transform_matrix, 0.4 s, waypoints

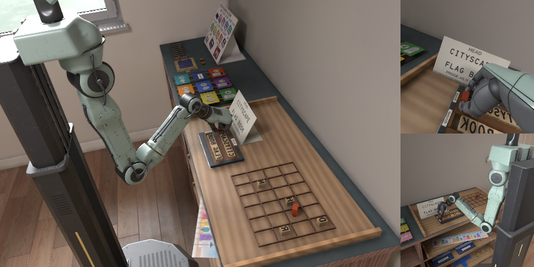R 510 242 890, 0 31 -95, 100 -1 0, 14, tips 20 34 149, 21 80 150, 8 54 76, -13 51 67. Base. Camera 280 -1024 1802, 9 81 -58, 98 -19 -12
matrix: 0.010 1.000 0.004 0.510 0.950 -0.011 0.312 0.242 0.312 0.000 -0.950 0.890; gripper: 0.014; thumb: 0.020 0.034 0.149; index: 0.021 0.080 0.150; middle: 0.008 0.054 0.076; ring: -0.013 0.051 0.067
base: 0.000 0.000 0.000

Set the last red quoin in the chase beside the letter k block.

matrix: 0.010 1.000 0.004 0.510 0.950 -0.011 0.312 0.242 0.312 0.001 -0.950 0.900; gripper: 0.031; thumb: 0.019 0.022 0.149; index: 0.020 0.091 0.150; middle: 0.009 0.053 0.084; ring: -0.013 0.050 0.076
